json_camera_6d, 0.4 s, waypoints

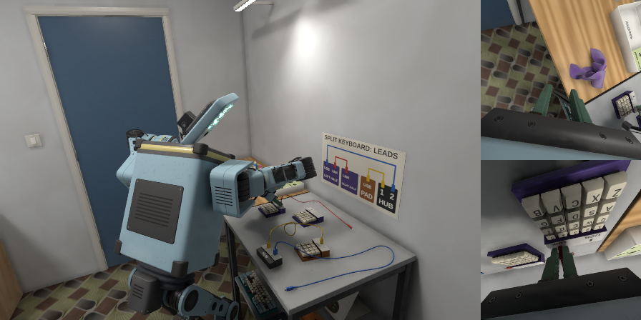R 218 243 1431, 71 56 43, -34 -26 90, 9. L -230 106 1519, 33 72 62, 94 -17 -30, 34. Base. Camera 738, -7 -95 -31
{"right": {"position": [0.218, 0.243, 1.431], "rotation": [-0.621, 0.783, -0.004, -0.336, -0.262, 0.905], "gripper": 0.009}, "left": {"position": [-0.230, 0.106, 1.519], "rotation": [0.112, -0.678, 0.727, 0.937, -0.172, -0.305], "gripper": 0.034}, "base": [0.000, 0.000, 0.000]}

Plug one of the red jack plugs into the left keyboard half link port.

{"right": {"position": [0.218, 0.240, 1.430], "rotation": [-0.618, 0.786, -0.001, -0.335, -0.263, 0.905], "gripper": 0.000}, "left": {"position": [-0.230, 0.106, 1.518], "rotation": [0.112, -0.678, 0.726, 0.937, -0.172, -0.305], "gripper": 0.034}, "base": [0.000, 0.000, 0.000]}
